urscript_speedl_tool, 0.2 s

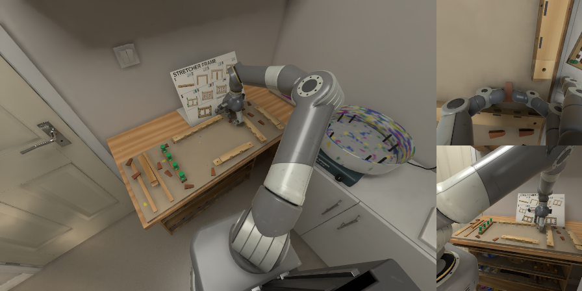R 76 663 724, -4 100 4, -58 -6 81, 11, tips 0 -20 158, 30 108 170, 0 15 160, -30 109 169. Camera 692, 0 78 63, 100 0 0

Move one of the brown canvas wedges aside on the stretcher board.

speedl(in_tool([-0.001, -0.002, 0.018, 0.00, 0.00, 0.00]), a=5)
rq_move(255)
set_thumb([0.000, 0.000, 0.000])
set_index([0.000, 0.000, 0.000])
set_middle([0.000, 0.000, 0.000])
set_ring([0.000, 0.000, 0.000])
